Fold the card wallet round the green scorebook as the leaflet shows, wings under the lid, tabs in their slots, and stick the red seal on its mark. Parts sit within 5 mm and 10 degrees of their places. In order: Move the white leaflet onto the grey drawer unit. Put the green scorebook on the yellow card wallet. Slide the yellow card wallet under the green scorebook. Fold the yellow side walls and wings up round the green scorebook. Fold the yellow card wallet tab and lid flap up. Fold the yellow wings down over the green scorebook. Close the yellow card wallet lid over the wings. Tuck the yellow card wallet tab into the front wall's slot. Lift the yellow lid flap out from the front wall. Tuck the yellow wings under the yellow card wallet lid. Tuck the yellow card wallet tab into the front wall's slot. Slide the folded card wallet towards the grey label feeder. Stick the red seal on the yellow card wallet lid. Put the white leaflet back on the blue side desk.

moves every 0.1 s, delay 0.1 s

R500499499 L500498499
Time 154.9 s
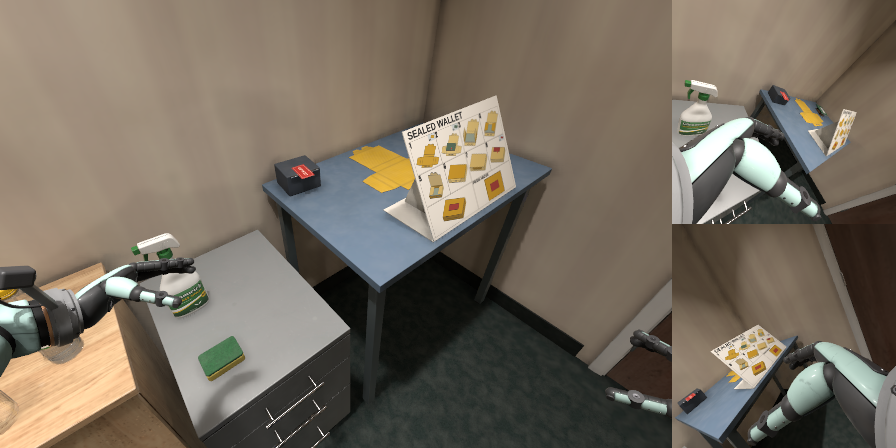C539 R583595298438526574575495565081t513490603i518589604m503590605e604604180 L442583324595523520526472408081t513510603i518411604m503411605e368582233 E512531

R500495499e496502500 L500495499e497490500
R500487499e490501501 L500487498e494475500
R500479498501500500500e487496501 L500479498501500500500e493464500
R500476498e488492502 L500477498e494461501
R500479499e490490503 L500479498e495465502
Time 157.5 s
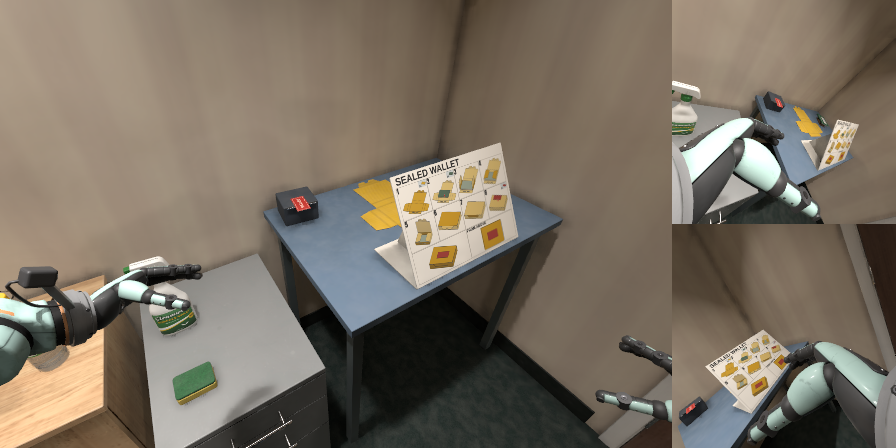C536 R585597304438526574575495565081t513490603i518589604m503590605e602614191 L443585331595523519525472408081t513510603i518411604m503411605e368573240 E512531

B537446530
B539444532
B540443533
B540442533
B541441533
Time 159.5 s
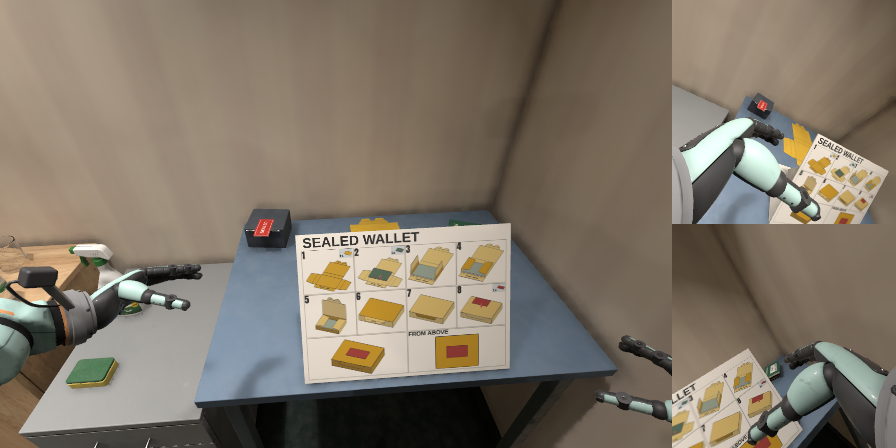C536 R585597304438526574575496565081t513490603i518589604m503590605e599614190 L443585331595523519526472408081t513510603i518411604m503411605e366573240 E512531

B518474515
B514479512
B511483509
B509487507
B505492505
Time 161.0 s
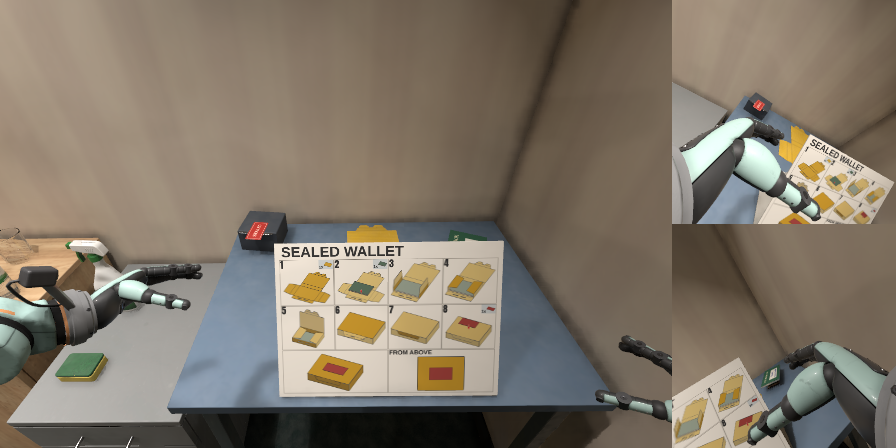C536 R585597304438526574575495565081t513490603i518589604m503590605e598614188 L443585332595523519526472408081t513510603i518411604m503411605e365574242 E512531

L499504518499498499500e506520514
L502506523498499500500e509524521
L507507527498499500500e512526527
L514508531497500499500e517527535
L522509533496502500500e522526542
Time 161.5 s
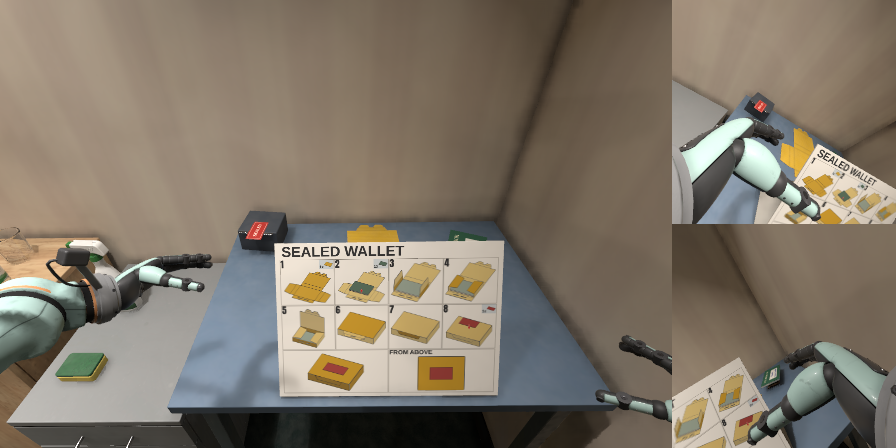C536 R585597304438526574575495565081t513490603i518589604m503590605e598614188 L445589344595522521527468409081t513510603i518411604m503411605e371587255 E512531

L532507533496505502500e526523548
L542504533496507504500e531517553
L552500531496509505500e536510557
L559496526497511507500e540502558
L563492520498512510500e543493557
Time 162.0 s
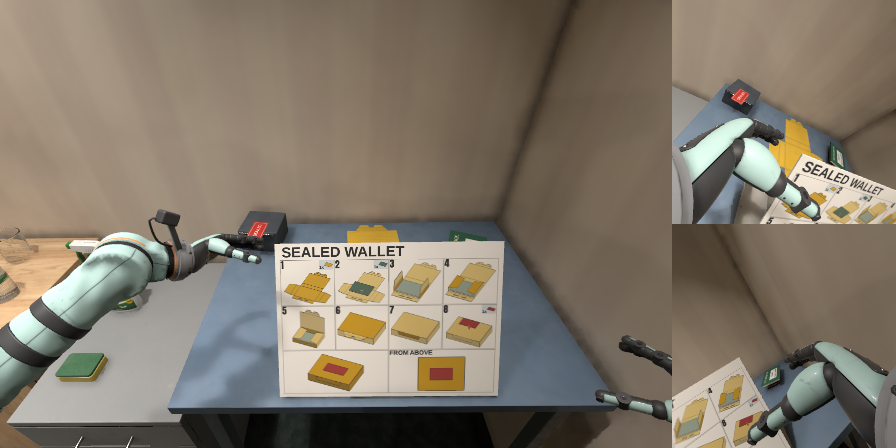C536 R585597304438526574576495565081t513490603i518589604m503590605e598614188 L468593362596528505516462409081t513510603i518411604m503411605e390595284 E512531

L565487515500512513500e545484555
L563483510502512514500
L558482505503511515500
L551481502505510515500
L543481500505509514500
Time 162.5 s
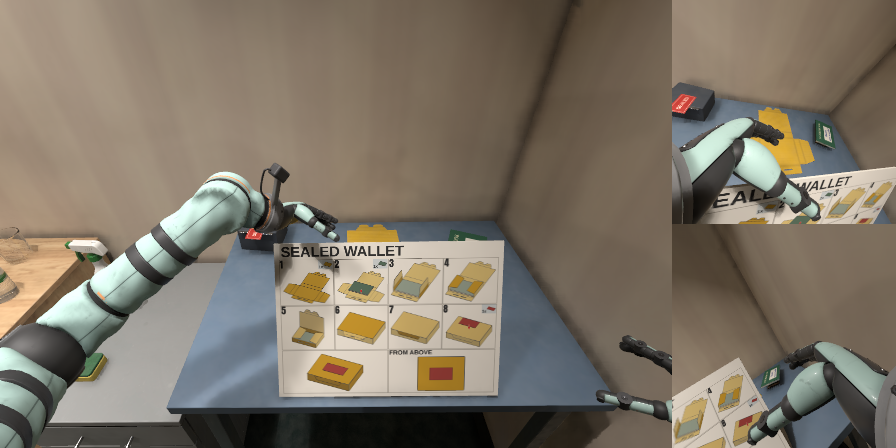C537 R585597304438526574576495565081t513490603i518589604m503590605e597614187 L501586367584551484504466406081t513510603i518411604m503411605e414583309 E512531

L534483498505507513500
L525485497505504510500e523476514
L516488498504503507500
L508493499502502504500
L502497499
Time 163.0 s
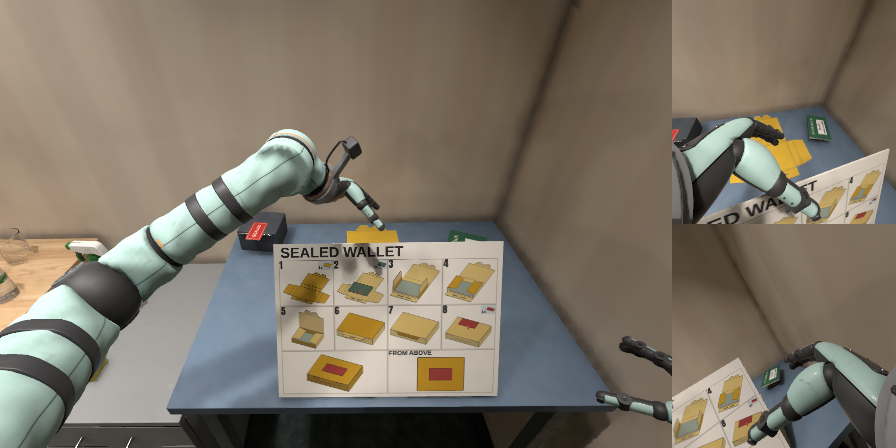C536 R585597304438526574576495565081t513490603i518589604m503590605e597614187 L516580367571568481499474404081t513510603i518411604m503411605e425573316 E512531

hold
L499498499
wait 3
L499498498
L498497498
hold
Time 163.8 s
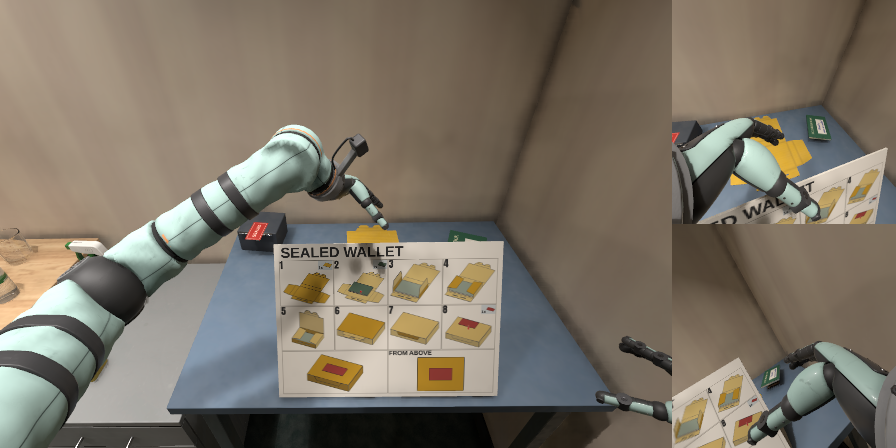C536 R585597304438526574575495565081t513490603i518589604m503590605e597614187 L516580367571568481499474404081t513510603i518411604m503411605e425572316 E512531

hold
hold
L500500499t500498500i500501500m500501500
L501502499t500491503i500506502m500503501
L501504499t500496501i500504501m500505500
L501506499t500491502i500506502m500502500
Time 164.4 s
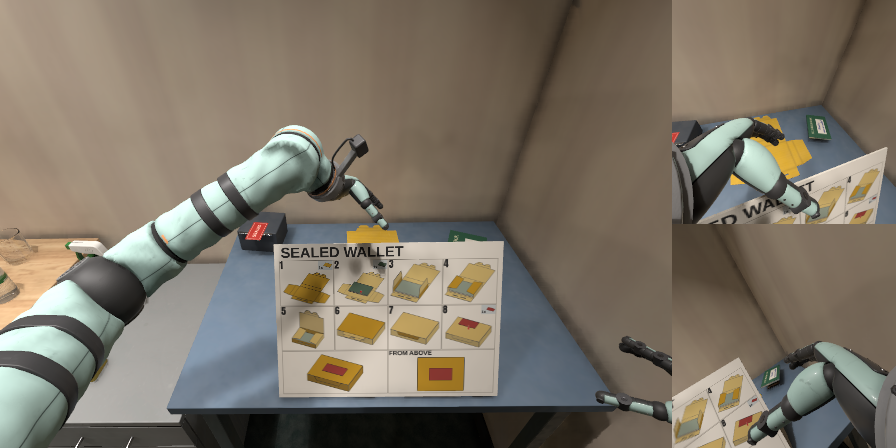C536 R585597304438526574575495565081t513490603i518589604m503590605e597614187 L516581367571568481499474404080t513506605i518414605m503412606e426573316 E512531

L501506499t500481502i500512502m500505500
L501506498t500497500i500500499m500503500
L501506497m500504499
L501505497t500506498i500497498m500504500
L501506497t500501499i500502499m500505500
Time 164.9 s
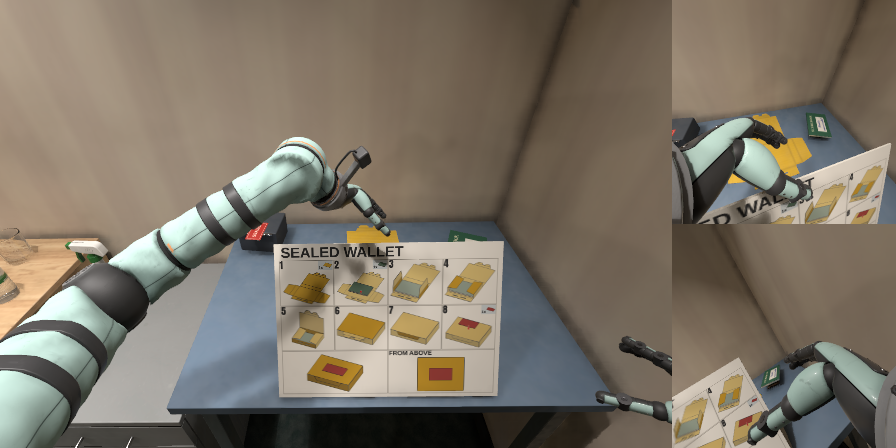C536 R585597304438526574575495565081t513490603i518589604m503590605e597614187 L517585367571568481499474404067t513499605i518419606m504418605e426576316 E512531

L501506497t500498499i500504500m500505500
L501505497t500496500i500505500m500505500
L501505496501500500500t500496500i500505500m500505500
L501505496t500495500i500505500m500505500
L501505496i500505500m500505500
